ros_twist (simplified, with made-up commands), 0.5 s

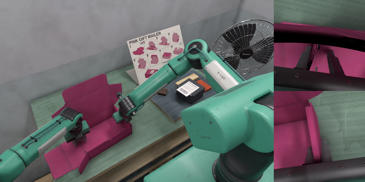R 628 -11 23, 41 3 -91, 8 -100 0, 9. L 617 225 28, 11 0 -99, 1 -100 0, 37. Base. Camera 5 256 866, 63 -37 -68, -52 -85 -2

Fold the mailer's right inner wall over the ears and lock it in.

right_twist: {linear: {x: -0.001, y: 0.000, z: 0.001}, angular: {x: 0.00, y: 0.00, z: 0.00}}
right_gripper: {position: 0.000}
left_twist: {linear: {x: 0.015, y: -0.061, z: 0.032}, angular: {x: 0.03, y: -0.64, z: 0.12}}
left_gripper: {position: 0.042}
cmd_vel: {linear: {x: 0.000, y: 0.000}, angular: {z: 0.000}}
